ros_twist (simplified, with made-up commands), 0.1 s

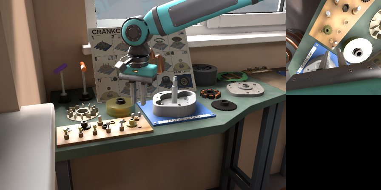R 740 -92 68, 0 0 -100, 97 -25 0, 22. Base. Camera 611 690 396, 14 -92 -36, -99 -14 -1

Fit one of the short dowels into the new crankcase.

twist: {linear: {x: 0.000, y: 0.000, z: 0.000}, angular: {x: 0.00, y: 0.00, z: 0.00}}
gripper: {position: 0.022}
cmd_vel: {linear: {x: 0.000, y: 0.000}, angular: {z: 0.00}}
